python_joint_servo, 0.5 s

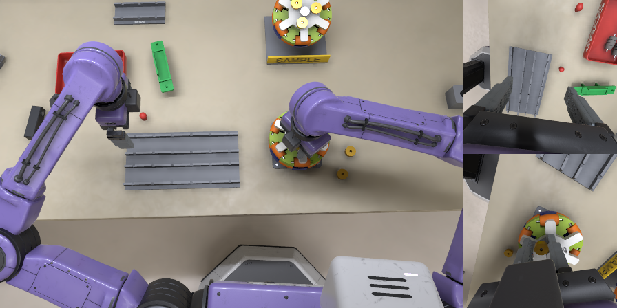R joints 105 22 89 102 -38 -112 -14, 425 -2 97, 0 0 -100, 76 65 0, 32. L joints 115 74 90 107 -19 -144 7, 437 361 177, 0 0 -100, 100 8 0, 94. Torso joints 579. Base. Camera 142 132 963, 29 1 -96, 5 -100 0
right.servo_j([1.839, 0.383, 1.552, 1.778, -0.671, -1.949, -0.247])
right.gripper.move(0.032)
left.servo_j([2.008, 1.293, 1.568, 1.861, -0.328, -2.513, 0.114])
left.gripper.move(0.094)
torso.move(0.579)
base.move(0.000, 0.000, 0.000)

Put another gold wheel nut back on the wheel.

right.servo_j([1.585, 0.391, 1.807, 1.814, -0.680, -2.265, -1.227])
left.servo_j([2.003, 1.296, 1.570, 1.864, -0.336, -2.506, 0.108])
torso.move(0.581)
